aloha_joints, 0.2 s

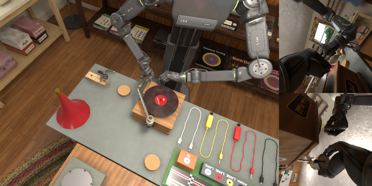R joints -15 48 -54 101 -124 -70 82, 350 -216 164, 96 -29 6, 21 81 54, 41, tips 9 11 104, 20 64 105, 4 65 105, -9 36 47, -18 35 43. L joints 55 26 -114 104 -92 -18 120, 318 -124 141, 29 -64 -71, 20 77 -61, 0, tips 12 -37 102, 21 -42 105, 4 -42 105, -9 -34 51, -18 -34 46. Torso joints 849. Base. Camera 934 -159 989, -52 -7 -85, -18 98 3
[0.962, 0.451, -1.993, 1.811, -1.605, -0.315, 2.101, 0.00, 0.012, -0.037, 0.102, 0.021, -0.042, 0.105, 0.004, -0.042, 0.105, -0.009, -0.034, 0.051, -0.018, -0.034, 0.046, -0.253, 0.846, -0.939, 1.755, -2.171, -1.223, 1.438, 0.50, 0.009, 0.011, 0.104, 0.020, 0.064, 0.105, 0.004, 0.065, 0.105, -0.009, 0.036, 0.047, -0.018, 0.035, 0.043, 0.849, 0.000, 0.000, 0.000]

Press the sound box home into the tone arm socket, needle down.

[0.962, 0.451, -1.994, 1.810, -1.606, -0.316, 2.103, 0.00, 0.013, -0.038, 0.103, 0.020, -0.041, 0.105, 0.004, -0.040, 0.105, -0.009, -0.034, 0.051, -0.018, -0.034, 0.046, -0.242, 0.846, -0.934, 1.751, -2.164, -1.212, 1.444, 0.32, 0.017, 0.057, 0.085, 0.017, 0.041, 0.098, 0.004, 0.042, 0.096, -0.009, 0.036, 0.047, -0.018, 0.035, 0.043, 0.849, 0.000, 0.000, 0.000]
